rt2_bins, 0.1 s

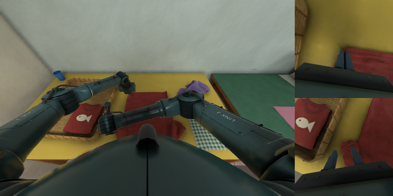R 353 190 72, 43 24 -87, 50 -87 0, 42. L 630 130 24, 31 -8 -95, -4 -100 8, 3. Base. Head 0 50. Camera 106 0 589, 64 0 -77, 0 -100 0

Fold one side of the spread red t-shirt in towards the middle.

0 129 129 120 128 128 128 157 128 128 128 128 128 128 255 128 128 128 128 128
